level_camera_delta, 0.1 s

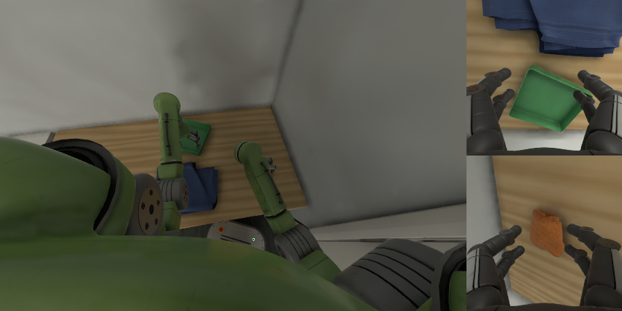R 139 685 288, 36 92 13, -88 38 -29, 66, tips 19 -41 147, 18 41 147, -18 41 147, -18 -41 146. L -231 640 412, 0 100 -1, -99 0 -16, 99, tips 18 58 147, 18 -57 147, -18 -57 147, -18 57 147. Base. Camera 795, 0 88 48, 100 0 0

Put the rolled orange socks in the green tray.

R508495483496503510499t500499500i500500500m500500500r500500500 L532501504501500500501t500500500i500500500m500500500r500501500
